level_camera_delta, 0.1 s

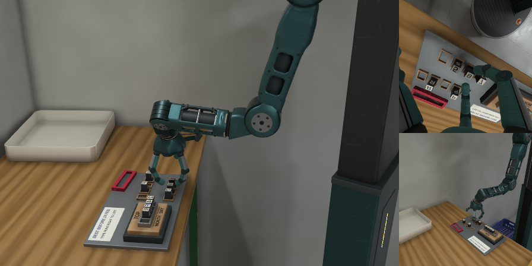R -91 721 1288, 0 100 0, -12 0 -99, 97, tips 0 -115 131, 24 14 153, -23 14 152. Base. Camera 780, 0 41 91, 100 1 0

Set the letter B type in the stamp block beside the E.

R500510500500500500501t500499499i500500500m500500500 B500500500
